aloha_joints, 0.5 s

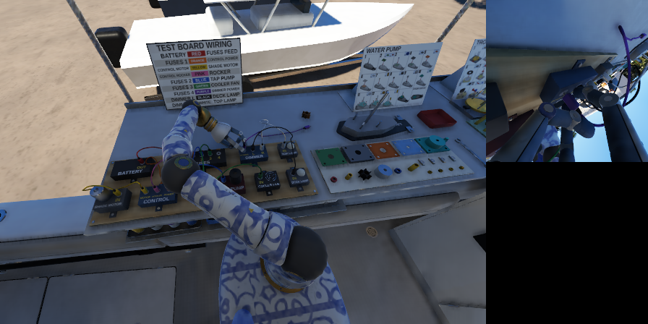R joints -58 77 -72 69 22 98 95, 496 77 57, -36 -71 -60, -2 -64 77, 29, tips 0 28 103, 17 10 147, -17 9 147. Torso joints 536. Base. Head -8 55. Camera 12 141 649, 57 -8 -82, -14 -99 0
[-1.011, 1.343, -1.259, 1.206, 0.378, 1.711, 1.661, 0.20, 0.000, 0.028, 0.103, 0.017, 0.010, 0.147, -0.017, 0.009, 0.147, 0.536, 0.000, 0.000, 0.000, -0.141, 0.958]

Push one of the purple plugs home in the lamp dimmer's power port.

[-1.086, 1.241, -1.320, 1.375, 0.468, 1.573, 1.660, 0.19, 0.000, 0.028, 0.102, 0.016, 0.010, 0.146, -0.015, 0.009, 0.146, 0.536, 0.000, 0.000, 0.000, -0.141, 0.955]
